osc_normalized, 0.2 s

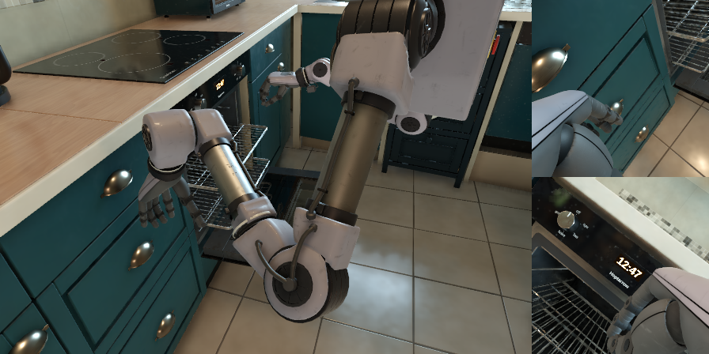R 531 -248 752, 50 21 -84, 77 34 54, 0, tips 15 41 124, 21 51 125, 5 50 125, -11 51 122, -29 52 109. L 364 354 744, -31 0 -95, -95 8 31, 96, tips 15 12 123, 26 -105 124, 5 -106 125, -16 -106 122, -40 -102 103. Base. Camera -92 728 1219, 45 -69 -56, -85 -52 -4

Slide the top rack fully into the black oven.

[-0.013, 0.021, -0.023, 0.023, -0.043, 0.026, 0.99, 0.000, 0.000, 0.000, 0.000, 0.000, 0.000, 0.000, 0.000, 0.000, 0.000, 0.000, 0.000, 0.000, 0.000, 0.000, 0.000, 0.000, 0.000, 0.000, 0.000, 0.000, -1.00, 0.000, 0.000, 0.000, 0.000, 0.000, 0.000, 0.000, 0.000, 0.000, 0.000, 0.000, 0.000, 0.000, 0.000, 0.000, 0.000, 0.000, 0.000]
